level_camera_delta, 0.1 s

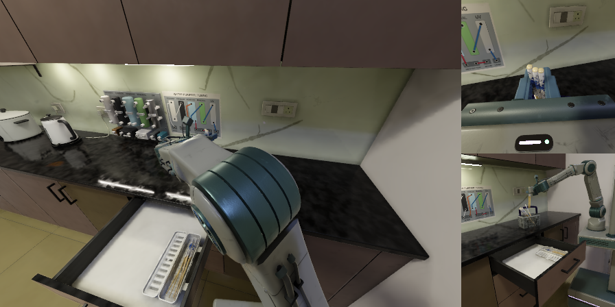R -77 286 582, 47 16 87, 88 -7 -47, 17. Base. Camera 1469, 0 54 84, 100 0 0

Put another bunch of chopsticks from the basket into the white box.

R493465484490499504495 B500500500
